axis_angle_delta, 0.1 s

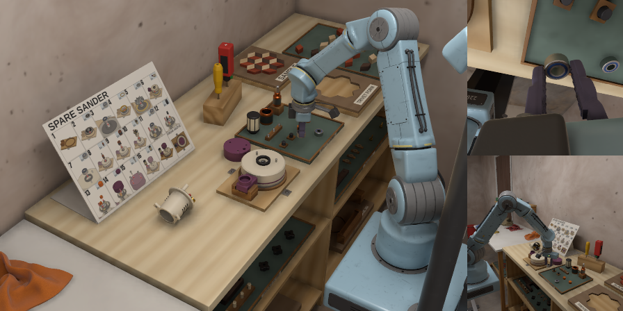R 473 -217 905, 1 -1 -100, 50 -87 1, 27. Base. Camera -183 1172 1948, 44 -67 -60, -84 -54 -1

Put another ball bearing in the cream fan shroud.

position: 1.0 5.0 1.2; rotation: 0.78 0.63 0.04 0.2; gripper: 0.0
base: 0.0 0.0 0.0
